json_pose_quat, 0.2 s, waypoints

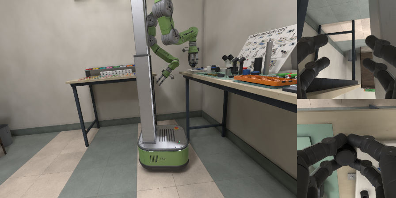R 301 58 894, 1 0 -100, -17 99 -1, 0, tips 20 -6 144, 18 8 145, -18 9 144, -18 -11 145. L -11 204 733, -67 7 -74, -10 -99 0, 49, tips 18 33 147, 18 -33 146, -18 -33 146, -18 33 146. Base. Camera 42 -1210 943, -12 96 -26, 99 10 -8
{"right": {"position": [0.301, 0.058, 0.894], "rotation": [0.006, -0.086, 0.996, -0.002], "gripper": 0.000, "thumb": [0.020, -0.006, 0.144], "index": [0.018, 0.008, 0.145], "middle": [-0.018, 0.009, 0.144], "ring": [-0.018, -0.011, 0.145]}, "left": {"position": [-0.011, 0.204, 0.733], "rotation": [0.020, -0.932, 0.048, 0.358], "gripper": 0.049, "thumb": [0.018, 0.033, 0.147], "index": [0.018, -0.033, 0.146], "middle": [-0.018, -0.033, 0.146], "ring": [-0.018, 0.033, 0.146]}, "base": [0.000, 0.000, 0.000]}

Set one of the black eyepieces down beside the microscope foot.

{"right": {"position": [0.300, 0.058, 0.878], "rotation": [0.010, -0.086, 0.996, -0.003], "thumb": [0.019, 0.005, 0.138], "index": [0.018, -0.014, 0.133], "middle": [-0.018, -0.012, 0.133], "ring": [-0.018, 0.012, 0.134]}, "left": {"rotation": [0.020, -0.932, 0.048, 0.359], "gripper": 0.050, "index": [0.018, -0.034, 0.147], "middle": [-0.018, -0.034, 0.147], "ring": [-0.018, 0.032, 0.147]}}
